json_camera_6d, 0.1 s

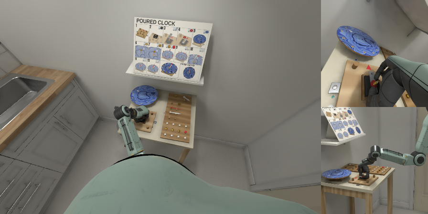R -135 82 932, 3 58 81, 68 -61 41, 16, tips 22 30 129, 24 75 131, 8 54 76, -13 51 67. Base. Head -17 53. Camera 822, 0 -61 -80
{"arm": {"position": [-0.135, 0.082, 0.932], "rotation": [-0.734, -0.540, 0.413, 0.679, -0.606, 0.415], "gripper": 0.016, "thumb": [0.022, 0.030, 0.129], "index": [0.024, 0.075, 0.131], "middle": [0.008, 0.054, 0.076], "ring": [-0.013, 0.051, 0.067]}, "base": [0.000, 0.000, 0.000], "head": [-0.300, 0.920]}

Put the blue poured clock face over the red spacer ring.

{"arm": {"position": [-0.135, 0.080, 0.930], "rotation": [-0.734, -0.540, 0.413, 0.679, -0.606, 0.414], "gripper": 0.017, "thumb": [0.022, 0.030, 0.130], "index": [0.024, 0.076, 0.131], "middle": [0.008, 0.053, 0.076], "ring": [-0.013, 0.050, 0.067]}, "base": [0.000, 0.000, 0.000], "head": [-0.298, 0.920]}
